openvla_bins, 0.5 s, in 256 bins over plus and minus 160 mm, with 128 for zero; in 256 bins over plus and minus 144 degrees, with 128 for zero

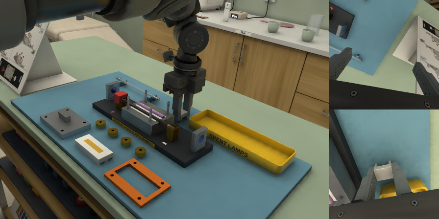R 45 10 779, -7 88 48, 70 -30 65, 28. L -270 -261 778, -7 88 48, -87 -29 40, 110. Camera 1258, 7 -88 -48

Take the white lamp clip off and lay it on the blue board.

128 128 128 128 128 128 102 128 128 128 128 128 128 255
